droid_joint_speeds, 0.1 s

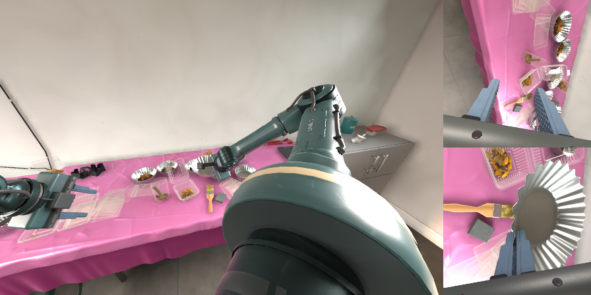R joints 4 108 -39 119 -139 39 -1, 389 -524 186, 51 -31 -80, 70 -40 59, 2. L joints 67 1 -54 76 -121 80 -94, 546 -122 299, 26 -53 -81, 35 -73 59, 50. Torso joints 421. Camera 76 -78 634, 45 -74 -49, -85 -52 0

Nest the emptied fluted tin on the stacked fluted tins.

[0.18, 0.16, -0.45, -0.36, 0.15, 0.04, 0.57, 1.00, 0.00, 0.00, 0.00, 0.01, 0.00, 0.00, 0.00, 0.55, 0.000]
